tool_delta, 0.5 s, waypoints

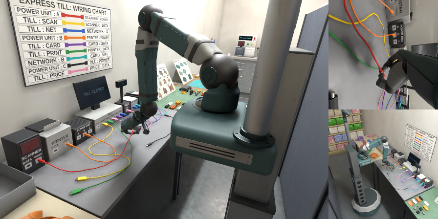R -144 500 937, 10 83 54, -99 5 10, 2, tips 18 33 107, 19 55 109, 6 45 63. Base. Camera 1343, 2 36 93, 100 -5 0

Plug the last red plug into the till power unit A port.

R513565452497482440498t502518489i504481486m500500500 B500500500
